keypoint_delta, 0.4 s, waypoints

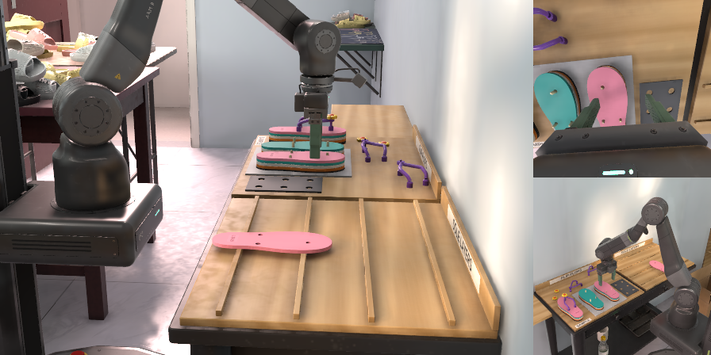R 101 389 1470, 0 100 0, -11 0 -99, 82. Base. Camera 459, 0 30 96, 100 1 0

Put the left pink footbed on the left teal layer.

R476503335501500500500499500 B500500500
